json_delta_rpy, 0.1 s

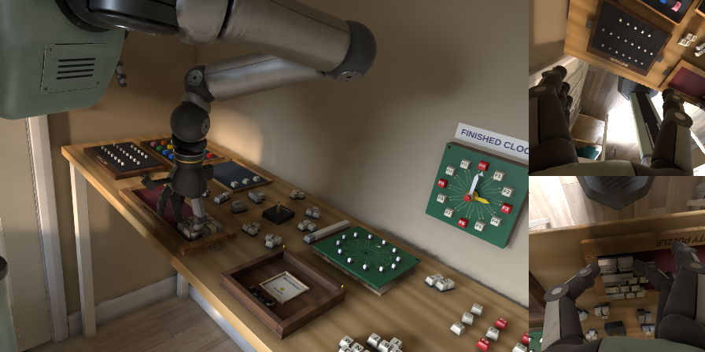R 287 -150 862, 3 2 -100, 35 94 3, 43, tips 0 -32 145, 23 78 145, 0 28 146, -23 78 145. L 477 321 1082, 0 0 -100, 0 -100 0, 126, tips 0 76 145, 23 -74 147, 0 -74 147, -23 -74 147. Base. Camera -318 -627 1317, 82 41 -39, 49 -86 12

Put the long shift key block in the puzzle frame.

{"right": {"position": {"x": -0.4, "y": 0.3, "z": -2.4}, "grip": 0.22}}
